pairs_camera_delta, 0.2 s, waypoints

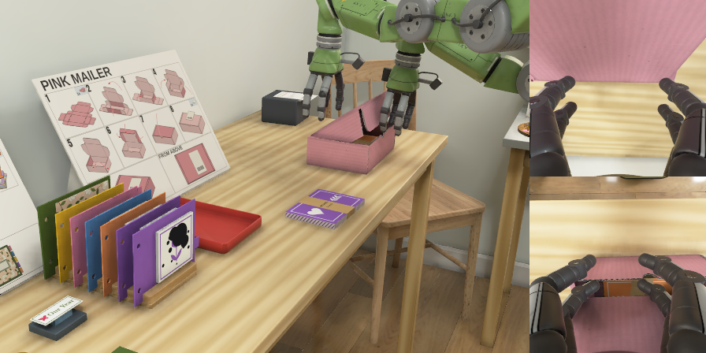R 322 -127 1592, -11 92 37, -44 29 -85, 50, tips 19 -33 146, 18 33 146, -18 33 147, -18 -33 146. L 144 -167 1587, -5 93 35, -45 29 -85, 102, tips 19 58 147, 18 -60 148, -18 -63 147, -18 63 146. Base. Camera 1278, 2 -94 -34

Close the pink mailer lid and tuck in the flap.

R: position x=+0 y=+3 z=+1 rotation rx=-0.1 ry=+0.3 rz=-0.3 grip=+1 thumb thumb_x=+0 thumb_y=-1 thumb_z=+0 index index_x=+0 index_y=+0 index_z=+0 middle middle_x=+0 middle_y=+0 middle_z=+1 ring ring_x=+0 ring_y=+0 ring_z=+0 | L: position x=+31 y=-10 z=-31 rotation rx=-0.7 ry=+0.6 rz=-1.3 grip=+6 thumb thumb_x=-1 thumb_y=+4 thumb_z=-1 index index_x=+0 index_y=-2 index_z=-1 middle middle_x=+0 middle_y=+0 middle_z=+0 ring ring_x=+0 ring_y=+0 ring_z=+0 | base forward=+0 left=+0 turn_left=+0.0
